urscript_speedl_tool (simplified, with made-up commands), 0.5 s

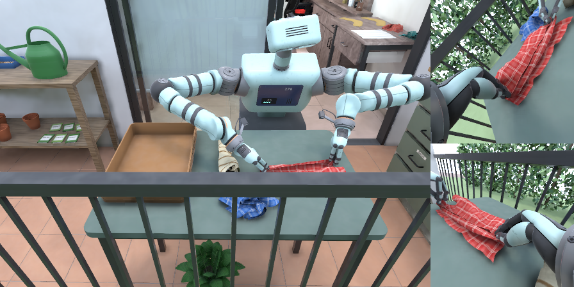R 152 615 698, 62 78 9, 33 -15 -93, 0, tips 14 43 101, 19 48 106, 5 44 105. L 390 613 727, -12 98 -18, 30 21 93, 0, tips 9 -46 102, 17 -34 102, 2 -44 108. Base. Camera 1468, -1 59 81, 100 2 0

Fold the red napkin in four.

right: speedl(in_tool([0.001, -0.041, 0.004, -0.03, 0.00, -0.01]), a=5)
right: rq_move(255)
right: set_thumb([0.000, 0.000, 0.000])
right: set_index([0.000, 0.000, 0.000])
right: set_middle([0.000, 0.000, 0.000])
left: speedl(in_tool([0.012, 0.017, 0.007, -0.03, 0.00, 0.06]), a=5)
left: rq_move(255)
left: set_thumb([0.000, 0.000, 0.000])
left: set_index([0.000, 0.000, 0.000])
left: set_middle([0.000, 0.000, 0.000])
set_base([0.000, 0.000, 0.000])
